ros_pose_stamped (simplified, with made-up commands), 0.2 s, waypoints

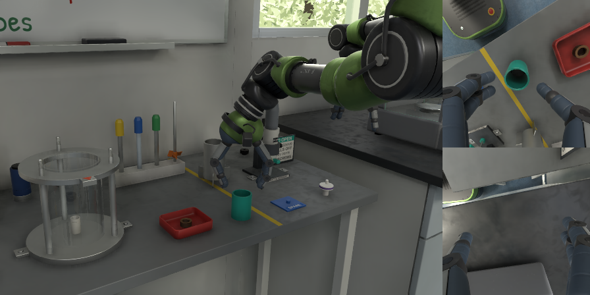R 599 -221 145, 0 0 -100, 100 0 0, 126, tips 0 -75 146, 12 74 147, -12 74 147. L 471 233 86, -3 -5 -100, 48 88 -6, 60, tips 0 39 145, 12 -38 146, -12 -38 146. Base. Camera -256 707 436, 83 -48 -31, -49 -87 3
right_pose: {position: {x: 0.5993, y: -0.2209, z: 0.1449}, orientation: {x: -0.707, y: -0.707, z: 0.001, w: 0.001}}
right_gripper: {position: 0.1261}
right_thumb: {thumb_x: 0.0000, thumb_y: -0.0748, thumb_z: 0.1456}
right_index: {index_x: 0.0115, index_y: 0.0736, index_z: 0.1467}
right_middle: {middle_x: -0.0115, middle_y: 0.0736, middle_z: 0.1467}
left_pose: {position: {x: 0.4714, y: 0.2334, z: 0.0858}, orientation: {x: -0.246, y: -0.969, z: 0.027, w: 0.007}}
left_gripper: {position: 0.0596}
left_thumb: {thumb_x: 0.0000, thumb_y: 0.0386, thumb_z: 0.1450}
left_index: {index_x: 0.0115, index_y: -0.0382, index_z: 0.1462}
left_middle: {middle_x: -0.0115, middle_y: -0.0379, middle_z: 0.1465}
base: {forward: 0.0000, left: 0.0000, turn_left: 0.000}

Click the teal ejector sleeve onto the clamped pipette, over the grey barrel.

right_pose: {position: {x: 0.5994, y: -0.2209, z: 0.1450}, orientation: {x: -0.707, y: -0.707, z: 0.001, w: 0.001}}
left_pose: {position: {x: 0.4718, y: 0.2343, z: 0.0608}, orientation: {x: -0.246, y: -0.969, z: 0.027, w: 0.007}}
left_gripper: {position: 0.0598}
left_thumb: {thumb_x: 0.0000, thumb_y: 0.0389, thumb_z: 0.1451}
left_index: {index_x: 0.0115, index_y: -0.0385, index_z: 0.1462}
left_middle: {middle_x: -0.0115, middle_y: -0.0387, middle_z: 0.1465}
base: {forward: 0.0002, left: -0.0001, turn_left: -0.001}
